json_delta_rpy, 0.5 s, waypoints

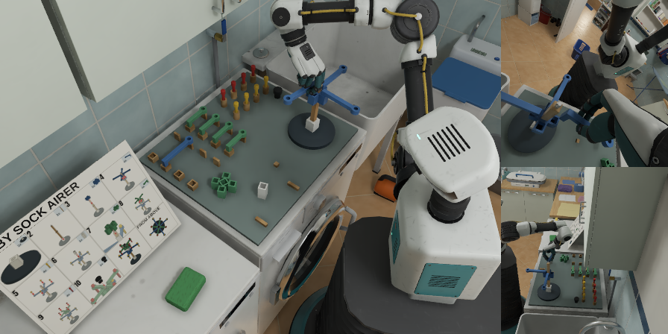R 329 -434 1109, 4 -3 -100, -76 65 -5, 9, tips 15 35 125, 24 60 125, 6 59 126, -10 43 56, -22 41 51. Base. Camera 359 491 1901, 9 -61 -79, -99 -14 0

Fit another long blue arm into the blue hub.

{"arm": {"position": {"x": -1.4, "y": -13.3, "z": -8.0}, "rotation": {"roll": 3.6, "pitch": 2.4, "yaw": 7.1}, "grip": 0.00, "thumb": {"thumb_x": 0.7, "thumb_y": 12.7, "thumb_z": -4.2}, "index": {"index_x": -0.8, "index_y": -5.0, "index_z": -1.5}, "middle": {"middle_x": -0.5, "middle_y": -7.6, "middle_z": -3.1}, "ring": {"ring_x": -0.2, "ring_y": -0.2, "ring_z": 0.1}, "little": {"little_x": 0.7, "little_y": -0.9, "little_z": 0.8}}, "base": {"forward": 0.0, "left": -0.1, "turn_left": 0.0}}
